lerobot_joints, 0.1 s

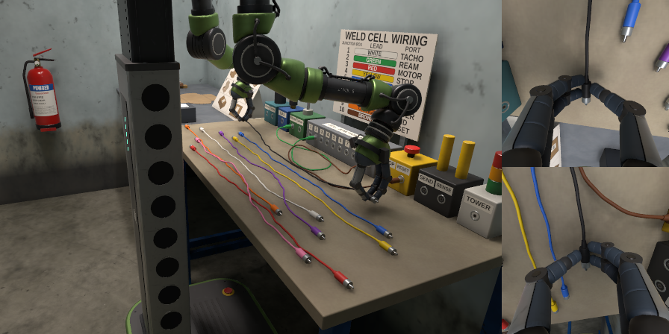R joints 20 -5 87 -13 -113 -25, 349 -339 41, 10 1 -99, 99 4 10, 8, tips 0 -13 143, 12 12 146, -12 12 146. L joints 37 1 81 -21 -112 -37, 333 446 49, 7 0 -100, -100 -4 -7, 7, tips 0 14 144, 12 -9 145, -12 -10 145. Torso joints 813. Base. Camera -262 -988 436, 38 85 -37, 92 -40 2
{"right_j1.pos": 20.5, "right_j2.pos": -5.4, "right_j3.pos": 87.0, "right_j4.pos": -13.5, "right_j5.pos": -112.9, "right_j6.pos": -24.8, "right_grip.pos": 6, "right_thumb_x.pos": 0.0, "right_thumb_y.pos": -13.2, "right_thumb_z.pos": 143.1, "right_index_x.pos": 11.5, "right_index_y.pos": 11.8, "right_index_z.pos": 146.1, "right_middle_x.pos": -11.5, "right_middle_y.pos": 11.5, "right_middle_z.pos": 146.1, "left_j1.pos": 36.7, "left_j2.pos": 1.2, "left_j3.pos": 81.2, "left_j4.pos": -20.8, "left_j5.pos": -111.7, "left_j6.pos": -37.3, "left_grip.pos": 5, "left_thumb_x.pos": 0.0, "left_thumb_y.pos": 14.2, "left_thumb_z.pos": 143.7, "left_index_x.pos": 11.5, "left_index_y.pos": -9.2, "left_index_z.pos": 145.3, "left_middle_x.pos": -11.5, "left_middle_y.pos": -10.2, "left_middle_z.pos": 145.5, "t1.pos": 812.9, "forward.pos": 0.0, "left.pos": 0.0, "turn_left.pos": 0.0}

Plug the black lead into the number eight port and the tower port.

{"right_j1.pos": 22.1, "right_j2.pos": -6.0, "right_j3.pos": 92.5, "right_j4.pos": -17.5, "right_j5.pos": -112.8, "right_j6.pos": -35.1, "right_grip.pos": 0, "right_thumb_x.pos": 0.0, "right_thumb_y.pos": 11.8, "right_thumb_z.pos": 129.2, "right_index_x.pos": 11.5, "right_index_y.pos": -11.2, "right_index_z.pos": 134.1, "right_middle_x.pos": -11.5, "right_middle_y.pos": -11.5, "right_middle_z.pos": 134.1, "left_j1.pos": 28.8, "left_j2.pos": -4.9, "left_j3.pos": 91.5, "left_j4.pos": -19.9, "left_j5.pos": -112.5, "left_j6.pos": -39.3, "left_grip.pos": 0, "left_thumb_x.pos": 0.0, "left_thumb_y.pos": -8.3, "left_thumb_z.pos": 132.7, "left_index_x.pos": 11.5, "left_index_y.pos": 8.8, "left_index_z.pos": 136.3, "left_middle_x.pos": -11.5, "left_middle_y.pos": 8.8, "left_middle_z.pos": 136.4, "t1.pos": 813.1, "forward.pos": 0.0, "left.pos": 0.0, "turn_left.pos": 0.0}
